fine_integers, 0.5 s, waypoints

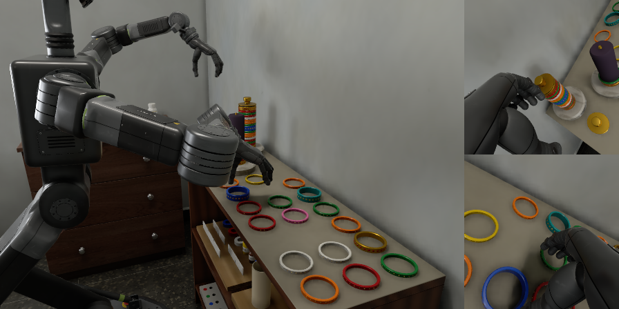R 474 -128 67, 1 11 -99, 98 -17 -1, 89, tips 15 -5 124, 21 99 125, 4 98 125, -13 99 121, -27 95 107. L 485 332 332, 0 0 -100, -86 51 0, 67, tips 15 -6 124, 21 -88 125, 4 -88 125, -13 -88 121, -27 -90 108. Base. Camera 119 -982 475, 32 89 -34, 94 -34 -1
47417,-12844,6741,-23420,-19629,-1202,8895,1485,-529,12436,2079,9896,12538,374,9837,12473,-1281,9932,12127,-2703,9539,10673,48520,33190,33163,15591,-27226,42,6691,1540,-597,12442,2135,-8787,12530,401,-8788,12540,-1288,-8791,12123,-2729,-8966,10849,0,0,0

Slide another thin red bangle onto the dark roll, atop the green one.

45217,-18999,4537,-24902,-19036,-11,8897,1491,-521,12439,2172,9967,12531,377,9855,12472,-1275,9836,12199,-2778,9876,10490,48522,33153,33170,15597,-27239,21,6721,1544,-617,12444,2158,-8793,12527,403,-8803,12537,-1287,-8808,12124,-2723,-8971,10846,-12,84,-1
